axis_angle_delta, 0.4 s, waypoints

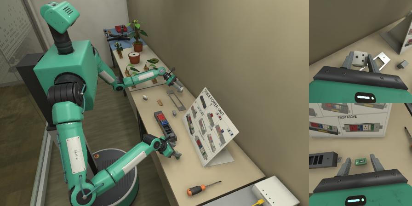R 556 -292 80, 69 17 -70, 24 -97 0, 60. L 744 299 108, 67 -49 -55, -58 -81 1, 43. Base. Camera 362 -911 942, 10 78 -62, 99 -16 -4

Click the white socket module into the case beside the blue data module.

right position: 0.0 0.0 0.0
left position: -7.0 -12.9 -0.2; rotation: -0.05 0.01 -1.00 16.4; gripper: 3.3
base: 0.0 0.0 0.0
